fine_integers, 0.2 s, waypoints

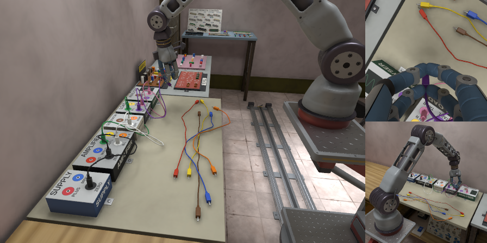R 821 -213 165, -12 -20 -97, -57 82 -10, 0, tips 18 -3 145, 18 6 146, -18 7 146, -18 -9 147. Base. Camera 659 776 514, 9 -86 -49, -99 -11 2
82109,-21264,16512,8691,-28267,2414,0,1842,-333,14528,1842,551,14552,-1842,686,14637,-1842,-879,14689,0,0,0

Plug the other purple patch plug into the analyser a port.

84544,-21691,16585,8256,-30069,1678,0,1842,2796,12187,1842,-3806,10864,-1842,-3827,10812,-1842,3872,10729,-4,-9,0
